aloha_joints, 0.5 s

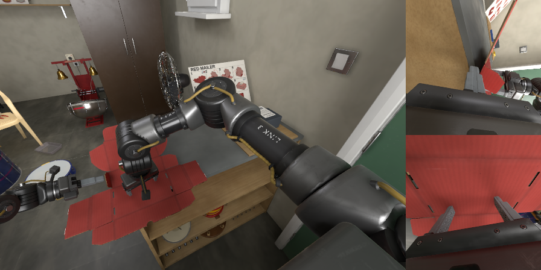R joints 96 1 -110 89 -65 -12 165, 568 2 877, 32 8 -95, -23 97 0, 91. L joints 69 34 -95 60 -12 49 -61, 666 146 881, 15 -95 -29, -44 -32 84, 0. Torso joints 709. Base. Camera 125 -38 1418, 71 -35 -62, -44 -90 0
[1.213, 0.596, -1.653, 1.045, -0.217, 0.858, -1.063, 0.00, 1.681, 0.017, -1.924, 1.559, -1.134, -0.205, 2.873, 0.83, 0.709, 0.000, 0.000, 0.000]

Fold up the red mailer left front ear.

[1.082, 1.029, -1.503, 1.736, -0.092, 0.486, -0.771, 0.11, 1.668, 0.017, -1.933, 1.542, -1.123, -0.207, 2.861, 0.84, 0.708, 0.000, 0.000, 0.000]
